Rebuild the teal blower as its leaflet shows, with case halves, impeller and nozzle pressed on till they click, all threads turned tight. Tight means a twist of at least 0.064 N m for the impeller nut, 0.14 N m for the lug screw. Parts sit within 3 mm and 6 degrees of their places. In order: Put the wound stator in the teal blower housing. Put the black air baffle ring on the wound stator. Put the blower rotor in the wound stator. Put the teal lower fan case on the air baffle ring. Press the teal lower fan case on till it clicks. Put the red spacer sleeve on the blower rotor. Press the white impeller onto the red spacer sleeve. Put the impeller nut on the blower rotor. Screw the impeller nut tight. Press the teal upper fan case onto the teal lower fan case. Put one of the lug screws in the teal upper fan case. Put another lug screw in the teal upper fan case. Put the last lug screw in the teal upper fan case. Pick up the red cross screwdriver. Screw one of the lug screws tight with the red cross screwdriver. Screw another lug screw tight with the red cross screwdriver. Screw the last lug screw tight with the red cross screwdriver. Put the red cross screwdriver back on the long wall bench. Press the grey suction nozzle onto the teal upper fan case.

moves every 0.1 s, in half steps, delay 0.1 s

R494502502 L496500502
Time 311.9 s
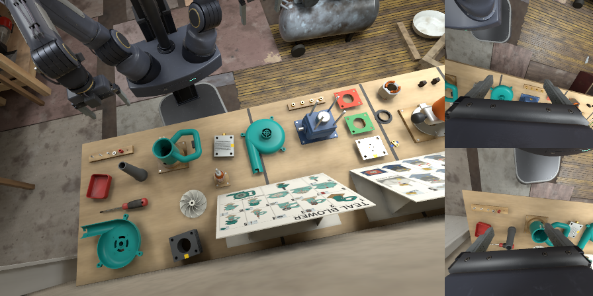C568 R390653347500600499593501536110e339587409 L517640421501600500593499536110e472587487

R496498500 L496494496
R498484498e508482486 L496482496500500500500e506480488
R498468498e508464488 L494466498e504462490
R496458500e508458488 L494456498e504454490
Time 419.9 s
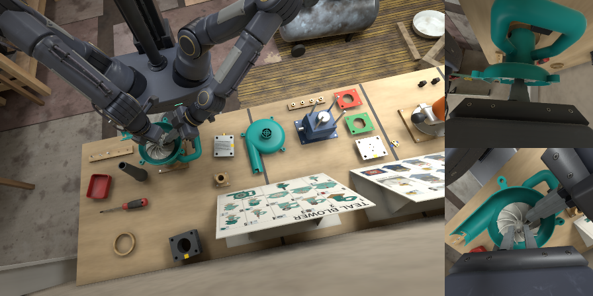C568 R422678326500600500595500470020e369576359 L430680329423557471535500406000e522604383

R500504496502382500500
R498504496500386500500
R498504498500386500500e478504490
R498502498502384500500
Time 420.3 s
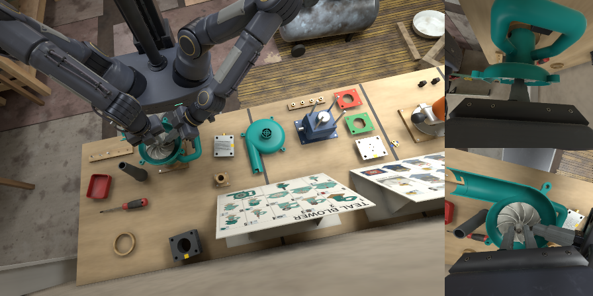C568 R422678326500600500584500554020e364578354 L430680329423557471535500406000e522604383

R498502496502384500500
R500504496500384500500
R500504498500386500500
R498504498500382500500
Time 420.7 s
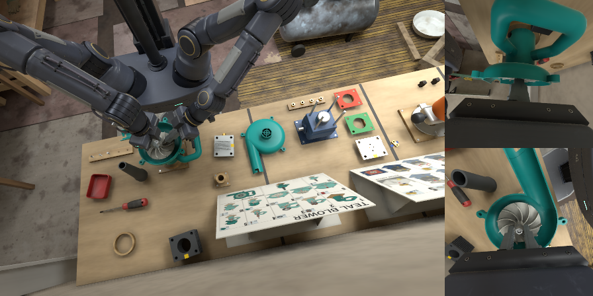C568 R422678326500600500513500599020e360581349 L430680329423557471535500406000e522604383

R498504498500384500500
R498504498500386500500
R500504496500384500500
R500504496502384500500
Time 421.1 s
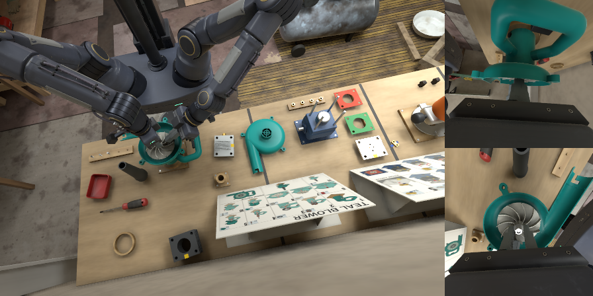C568 R422678326500600499432500573020e356584344 L430680329423557471535500406000e522604383

R498502496502386500500
R498502496500386500500
R498504498500408498497
R500504498500456500500
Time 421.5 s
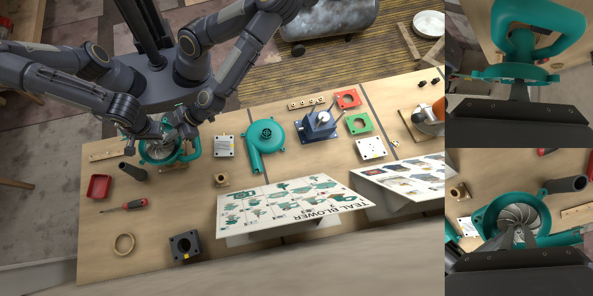C568 R422678325500600500400500497020e352588339 L430680329423557471535500406000e522604383

R500502498500488500500
hold
R498504496500502500497
R498504496
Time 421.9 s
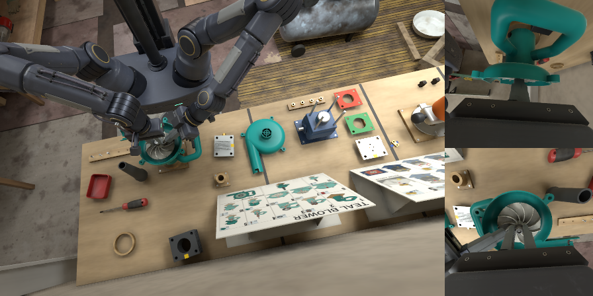C568 R422678326500600499401500486014e351589338 L430680329423557471535500406000e522604383

R498502498502500500497
R498502498
hold
hold
R500502496500524500500
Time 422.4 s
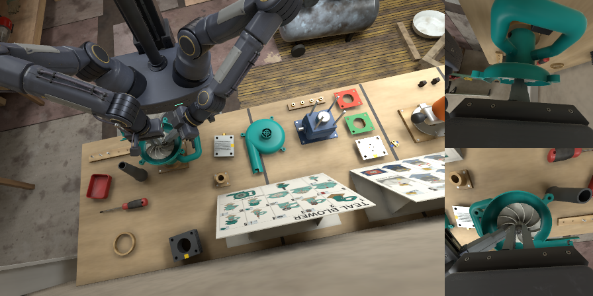C568 R422678326500600500401500486013e351589338 L430680329423557471535500406000e522604383

R500502496500568500500
R500502498500600500500
R498502498500608500500
R498502498500612500500
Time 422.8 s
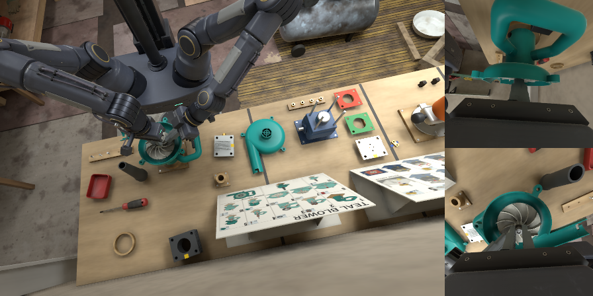C568 R422678326499600500404500529013e353587340 L430680329423557471535500406000e522604383

R498502496500610500500
R498502496500610500500
R500502496500610500500
R500502496500608500500
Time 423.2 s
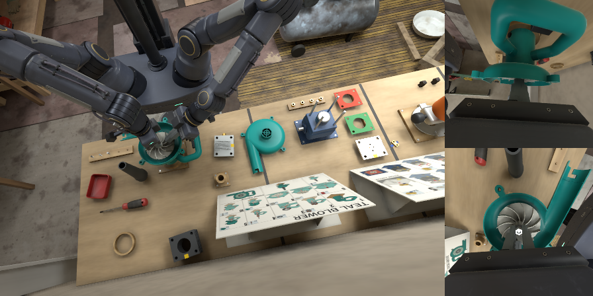C568 R422678326499600500458500591013e357583345 L430680329423557471535500406000e522604383

R500502496500608500500
R498502498500610500500
R498502498500610500500
R500502498500610500500
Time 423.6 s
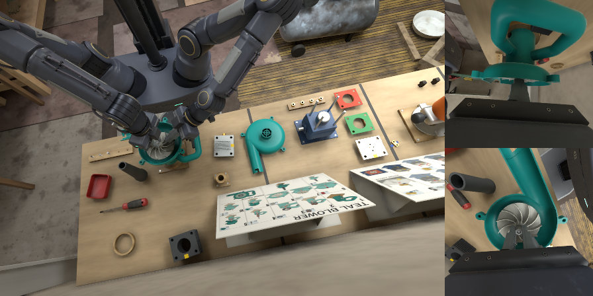C568 R422678326500600500537500593013e361580350 L430680329423557471535500406000e522604383

R500502496500610500500e516484532
R500502496500608500500
R498502496500610500500
R498502496500610500500
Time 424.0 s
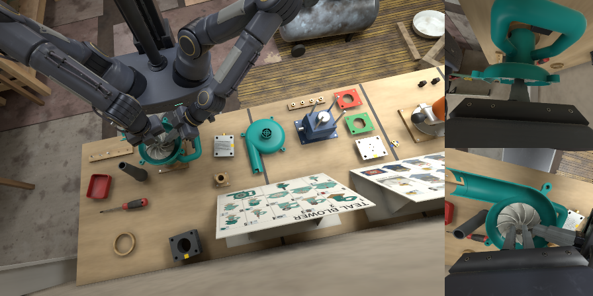C568 R422678326500600500593500536013e364578354 L430680329423557471535500406000e522604383

R498502496500608500500
R500502496500610500500
R500502498500608500500
R498502498500608500500
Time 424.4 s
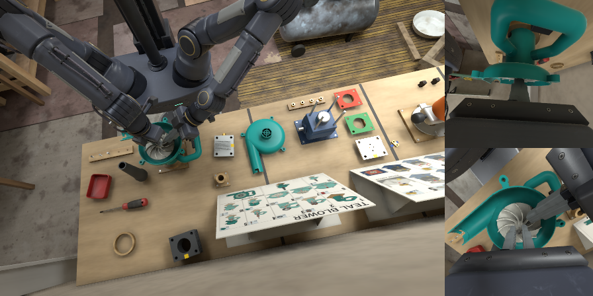C568 R422678326500600501589500455013e369576358 L430680329423557471535500406000e522604383

R498502496500608500500
R498502496500610500500
R500502496500608500500
R498502496500610500500
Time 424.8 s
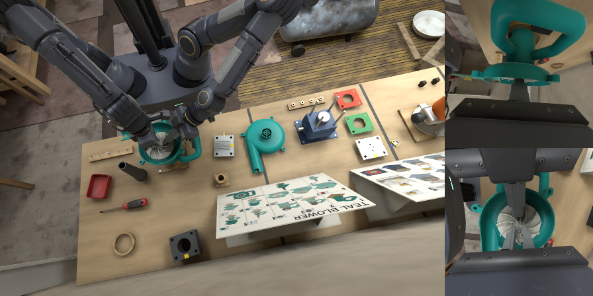C568 R422678326500600500528500404013e374575363 L430680329423557471535500406000e522604383

R498502496500612500500
R498502496500584500500
R500502496500538500500
hold
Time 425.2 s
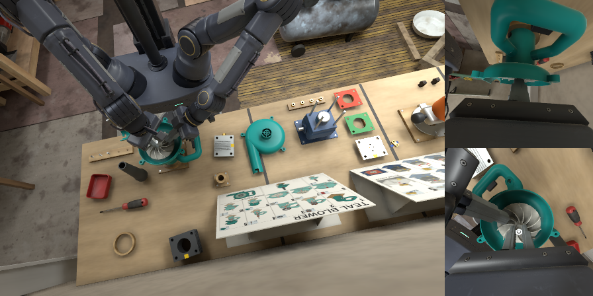C568 R422679326501600500454500411013e379574368 L430680329423557471535500406000e522604383

hold
hold
R498502498
R498502498500500500507
hold
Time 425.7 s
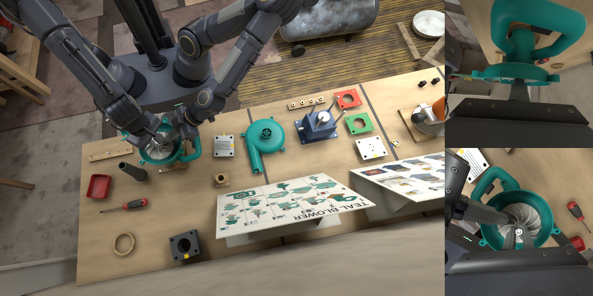C568 R422679326501600500450500413013e380574368 L430680329423557471535500406000e522604383

hold
hold
hold
hold
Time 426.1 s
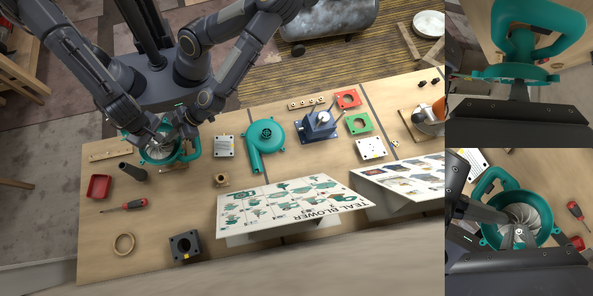C568 R422678326501600500450500413020e380574369 L430680329423557471535500406000e522604383

R500504496500474500500
R500504496500428500500
R498504496500396500500
R498502496500386500500
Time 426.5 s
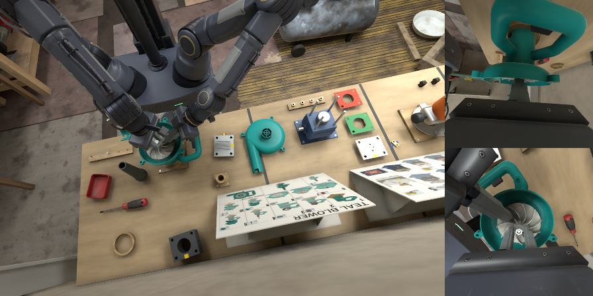C568 R422678326500600500483500401020e378574367 L430680329423557471535500406000e522604383

R500502498500384500500
R500502496500386500500
R498504496500384500500
R498504496500386500500
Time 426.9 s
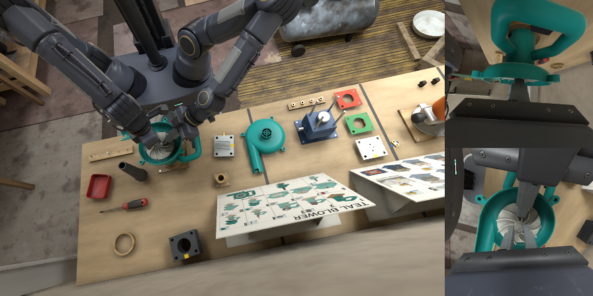C568 R422678326500600500565500424020e372575362 L430680329423557471535500406000e522604383

R498504498500384500500
R500502498502386500500
R500502496502384500500
R498504496500386500500
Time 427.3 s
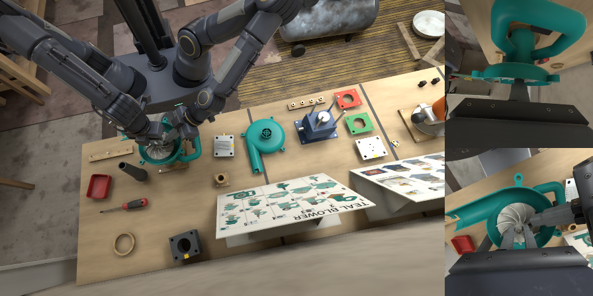C568 R422678326500600501600500501020e367576357 L430680329423557471535500406000e522604383

R498504498500384500500
R498502498500384500500
R500502496500386500500
R500502496500384500500
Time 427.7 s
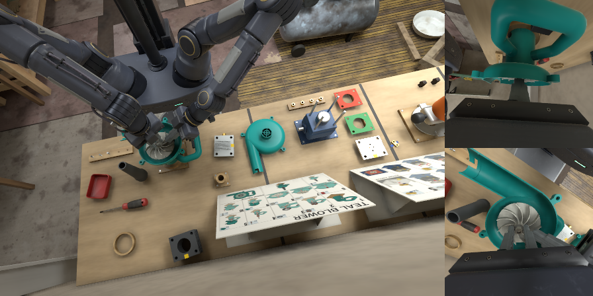C568 R422678326500600500564500577020e363579352 L430680329423557471535500406000e522604383

R500504496500384500500
R498504498500384500500
R498502498500382500500
R498502496500384500500
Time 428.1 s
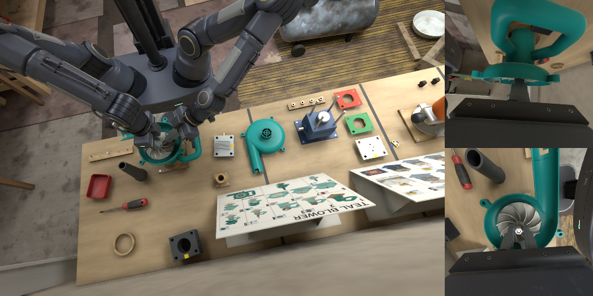C568 R422678326500600500481500598020e359581348 L430680329423557471535500406000e522604383

R498502496500386500500
R500504496500384500500
R500504498500386500500
R498502498500386500500
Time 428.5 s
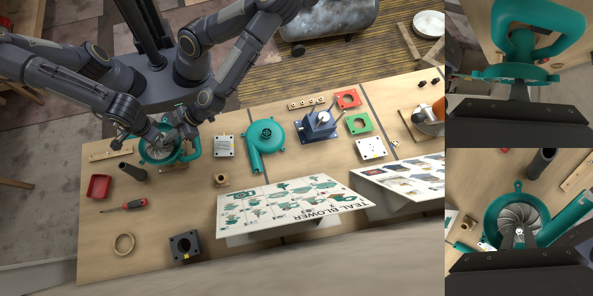C568 R422678326500600500413500549020e355585343 L430680329423557471535500406000e522604383

R498502498500410500497
R498504496502458500500
hold
R500502498500500500497
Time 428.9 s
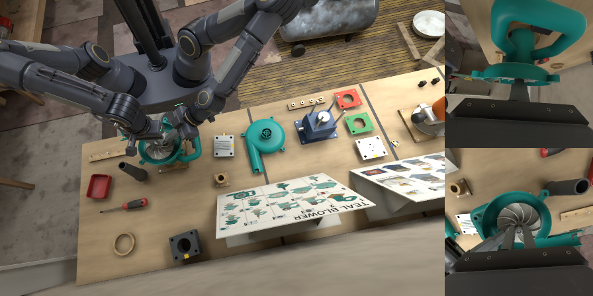C568 R422678325500600500400500500017e352588339 L430680329423557471535500406000e522604383

R500502498
R500502496500500500497
hold
hold
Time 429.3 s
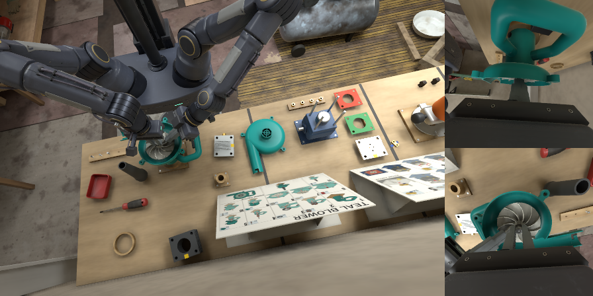C568 R422678326500600500400500500013e352588339 L430680329423557471535500406000e522604383

R498502498500526500500
R498502498500572500500
R498504498500604500500
R500504496500616500500
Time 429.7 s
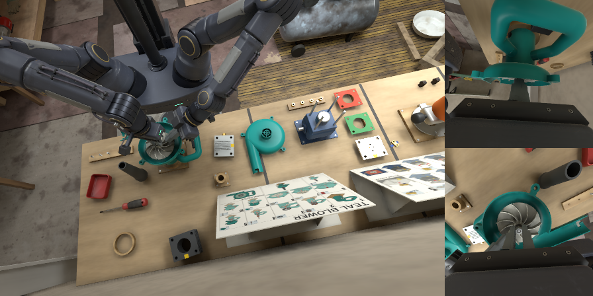C568 R422678326500600500406500534013e353586341 L430680329423557471535500406000e522604383

R500504496500618500500
R498504496500616500500
R498504498500616500500
R498502498500618500500
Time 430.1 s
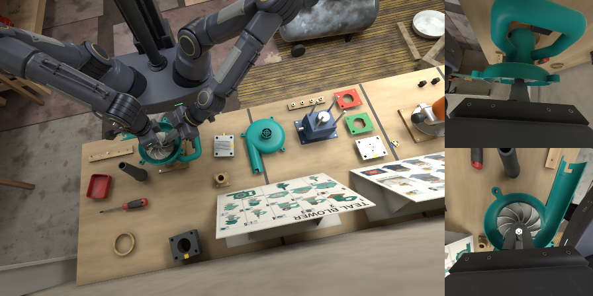C568 R422678326499600500466500594013e357582346 L430680329423557471535500406000e522604383

R500502498500616500500
R500504496500614500500
R500504496500616500500
R498504496500618500500
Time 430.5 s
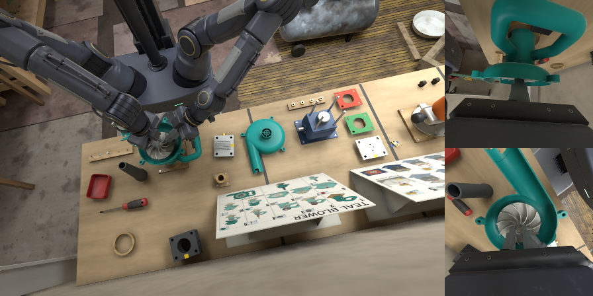C568 R422678326500600500551500586013e362579351 L430680329423557471535500406000e522604383

R498502496500614500500
R498502498500616500500
R500502498500618500500
R500502498500618500500
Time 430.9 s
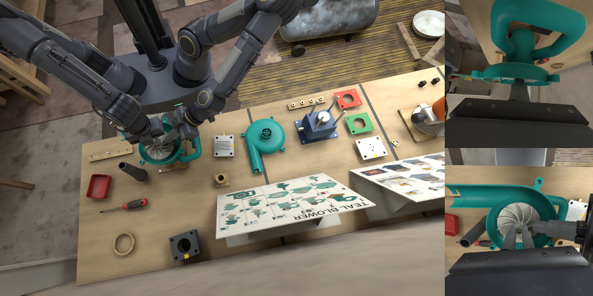C568 R422678326500600500599500516013e366577355 L430680329423557471535500406000e522604383

R500502496500616498500
R498502496500614498500
R498504496500616500500
R500504496500614500500
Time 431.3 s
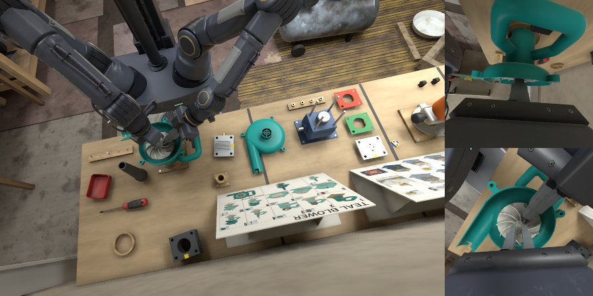C568 R422678326501600500576500435013e371575360 L430680329423557471535500406000e522604383

R500504496500618500500e520488540
R500504496500618500500
R498504496500616500500
R498504498500618500500
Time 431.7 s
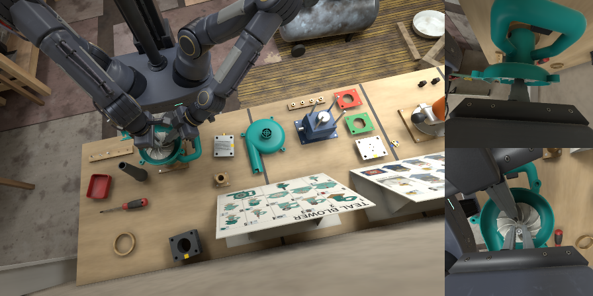C568 R422678326500600500499500400013e376574365 L430680329423557471535500406000e522604383

R498504498500590500500
R500502496500542500500e516492538
hold
hold
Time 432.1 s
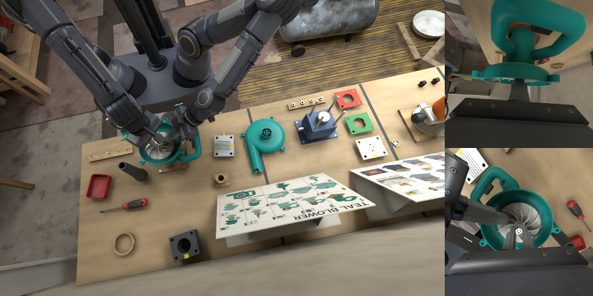C568 R422678326500600500448500414013e381574370 L430680329423557471535500406000e522604383

hold
R498502496500500500507
hold
hold
hold
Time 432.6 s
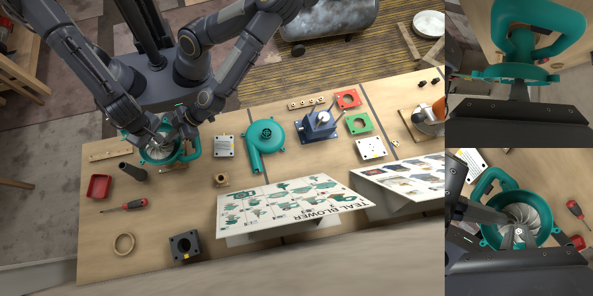C568 R422678326500600500449500414020e381574370 L430680329423557471535500406000e522604383

R500504498500472500500
R500504498500426500500
R500504496502396500500
R498504496502386500500
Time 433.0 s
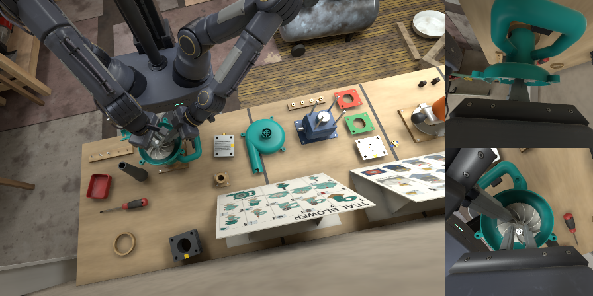C568 R422678326500600499482499402020e379574368 L430680329423557471535500406000e522604383

R498502496500384500500
R500502498500386500500
R500502498500384500500
R500504496500384500500
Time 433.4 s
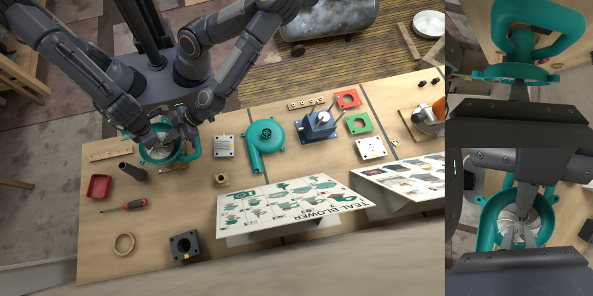C568 R422678326500600500564500423020e373575363 L430680329423557471535500406000e522604383

R498504496502384500500
R498504496502384500500
R498502496500386500500
R500502498500386500500
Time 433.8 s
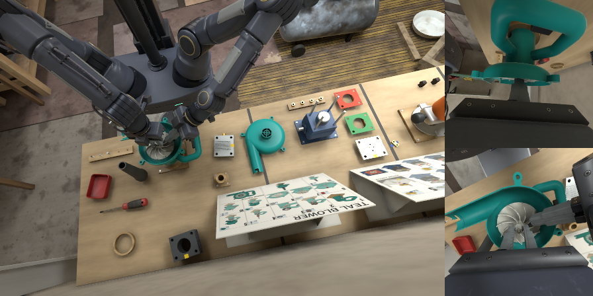C568 R422678326500600500600500500020e368576357 L430680329423557471535500406000e522604383

R500502498502386500500
R500504496502384500500
R498504496500384500500
R498502498500386500500
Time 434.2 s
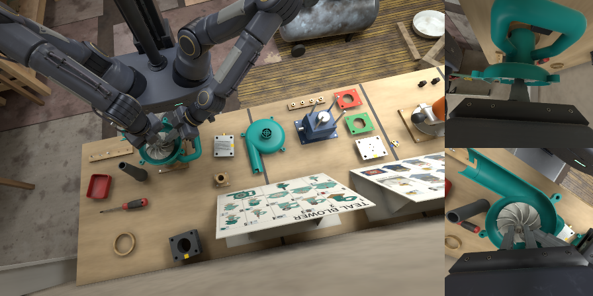C568 R422678325500600500565500576020e364578353 L430680329423557471535500406000e522604383

R498502498500384500500
R498504496500386500500
R498504496500384500500
R500502498500386500500
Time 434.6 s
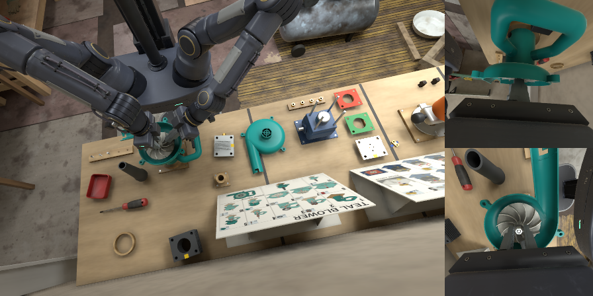C568 R422678326500600500483500599020e359581348 L430680329423557471535500406000e522604383

R500502498500386500500
R498502498502382500500
R498504496502386500500
R500504496500384500500
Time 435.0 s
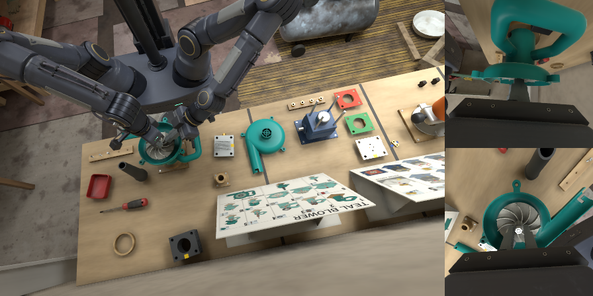C568 R422678326500600500414500550020e355584344 L430680329423557471535500406000e522604383

R500502496500412500497
R498502498500456500500
hold
R500502496500500500497
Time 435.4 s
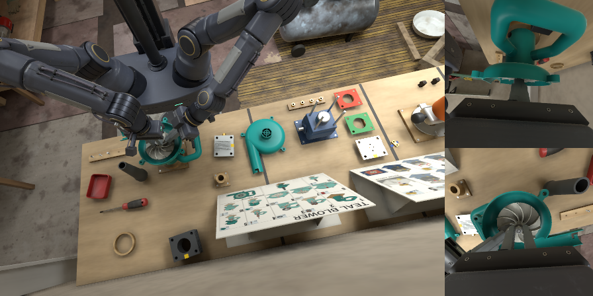C568 R422678326500600500400500501017e353587340 L430680329423557471535500406000e522604383

hold
R498504496500500498497
R498504498
hold
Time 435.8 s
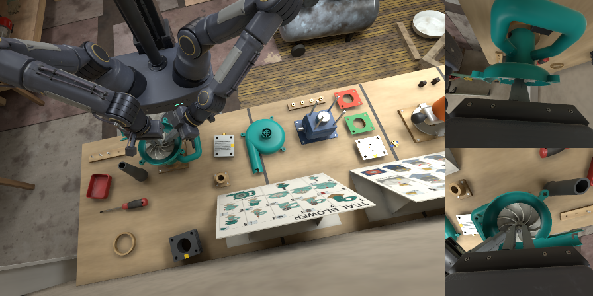C568 R422678326500600499400500501013e352587340 L430680329423557471535500406000e522604383

R500504498502528500500
R498504498502574500500
R498504498500606500500
R498504498500614500500
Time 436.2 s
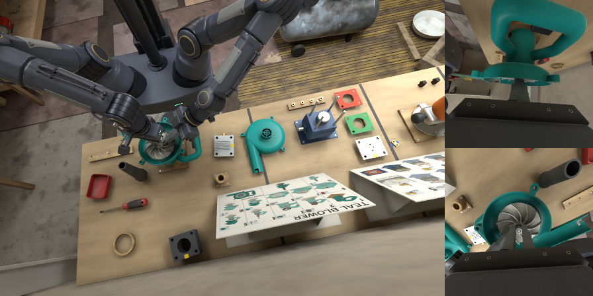C568 R422678326500600500406500535013e353586342 L430680329423557471535500406000e522604383

R498504496502618500500
R500504496502616500500
R500504496500618500500
R500504498500618500500
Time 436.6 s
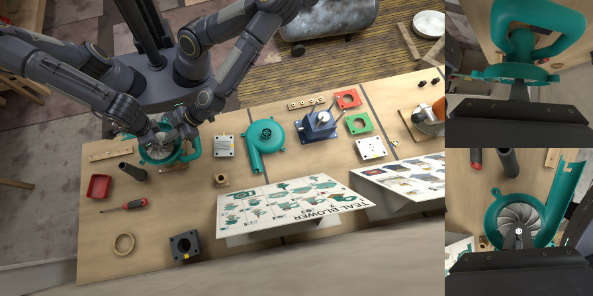C568 R422678326500600500468500595013e358582347 L430680329423557471535500406000e522604383

R498504498502616500500
R498504496502618500500
R500504496500618500500
R500504496500618500500
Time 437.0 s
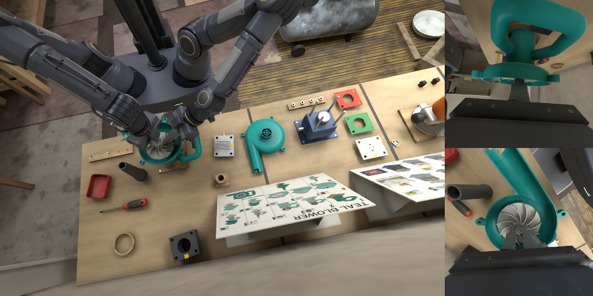C568 R422678326500600500552500585013e362579351 L430680329423557471535500406000e522604383

R500504498500616500500
R498504496500618500500
R498504496500616500500
R500504496500614500500
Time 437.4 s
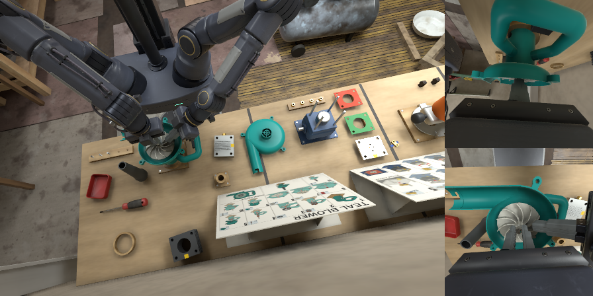C568 R422678326500600500599500514013e367577356 L430680329423557471535500406000e522604383

R500504496500616500500
R500504496500616500500
R498504496500616498500e516488538
R498504498500616498500
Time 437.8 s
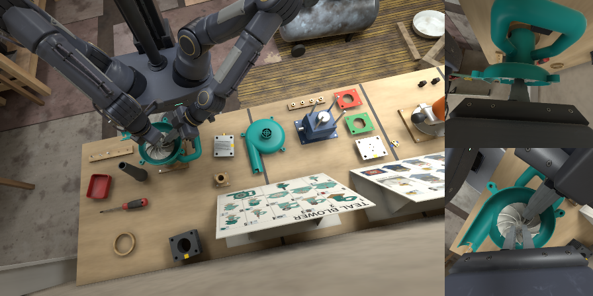C568 R422678326500600500574500433013e372575361 L430680329423557471535500406000e522604383

R498504496500614500500
R500504496500614500500
R498504496500616500500
R498504498500614500500
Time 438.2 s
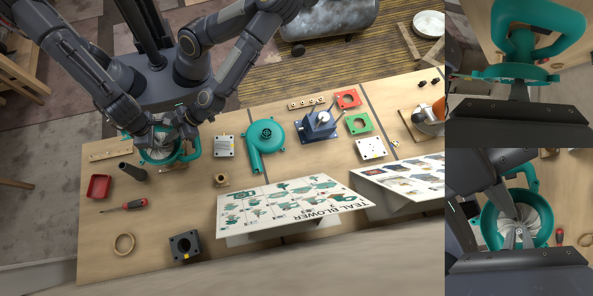C568 R422678326501600500496500400013e377574366 L430680329423557471535500406000e522604383

R498504498500588500500
R498504496500542500500
Re508494530
R500504496
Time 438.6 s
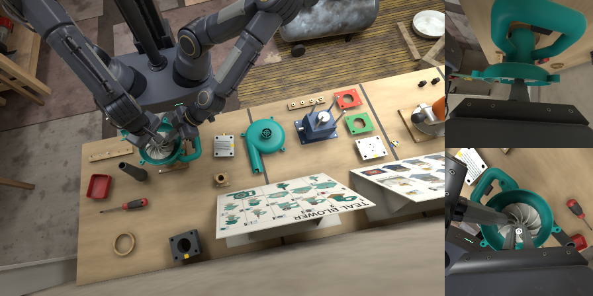C568 R422678326500600499447500415013e382574370 L430680329423557471535500406000e522604383

hold
hold
R498504496500500500507
hold
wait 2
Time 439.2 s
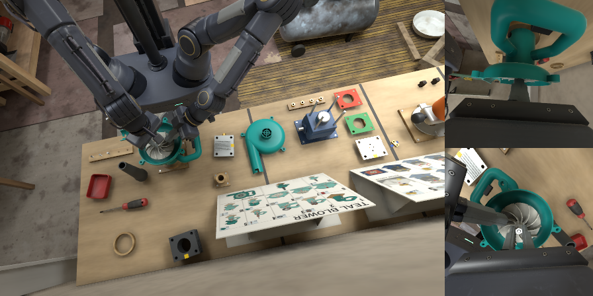C568 R422678326500600499447500415013e382574371 L430680329423557471535500406000e522604383

hold
hold
R500502498500474500500
R500502498500426500500
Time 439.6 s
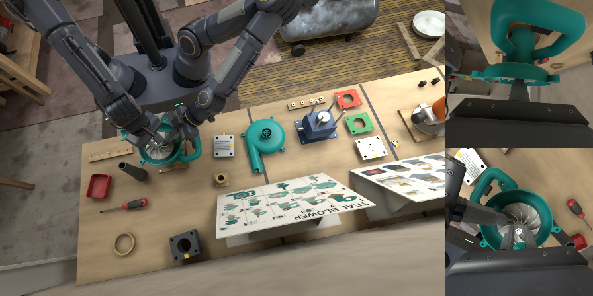C568 R422678326500600499449500414020e382574371 L430680329423557471535500406000e522604383

R500504496502394500500
R498504496502384500500
R500502496500386500500
R500502498500384500500
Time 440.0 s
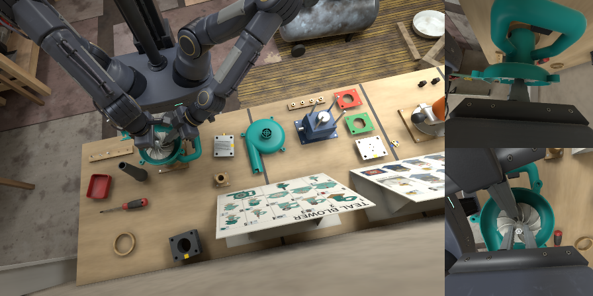C568 R422678326500600500523500403020e377574366 L430680329423557471535500406000e522604383

R500502498500386500500
R498502496500386500500
R498504496500386500500
R500504496502386500500
